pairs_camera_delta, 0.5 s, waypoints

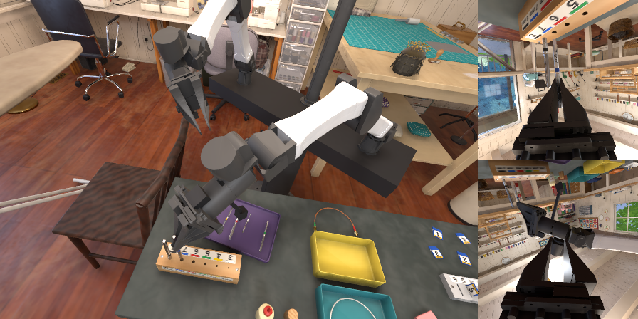R -86 -77 534, 41 80 -45, 91 -41 10, 21. L -118 163 424, -74 66 -9, 61 61 -51, 6. Camera 547, 9 -69 -72

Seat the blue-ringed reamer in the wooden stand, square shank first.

R: position x=+0 y=+0 z=+0 rotation rx=-0.1 ry=-0.1 rz=+0.0 grip=-1 | L: position x=+0 y=+8 z=+8 rotation rx=-0.3 ry=+0.2 rz=+0.0 grip=-6
